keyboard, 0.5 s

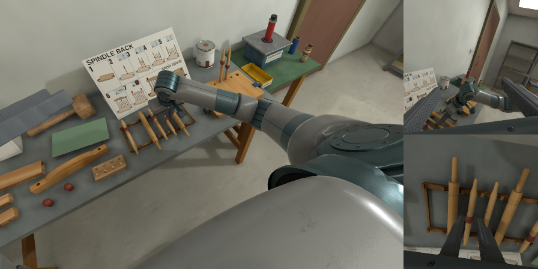R -154 637 530, -18 94 29, -85 0 -53, 27. L -279 250 252, 58 7 81, 75 -44 -50, 128. Base. Camera 706, 0 83 56, 100 0 0

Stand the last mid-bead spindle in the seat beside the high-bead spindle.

R> d2 f18 s1
